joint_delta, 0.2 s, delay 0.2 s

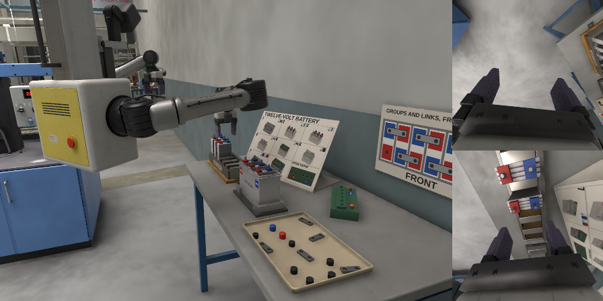R joints 100 41 -100 97 97 -85 4, 551 -208 189, 0 0 -100, 78 -63 0, 62. L joints 100 39 -71 88 97 -115 52, 549 232 368, 0 0 -100, 0 -100 0, 94. Torso joints 281. Base. Camera -563 -929 477, 81 52 -27, 54 -84 -3

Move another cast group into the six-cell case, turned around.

R486449499446494507497500 L500500500499500500500500 B500500500
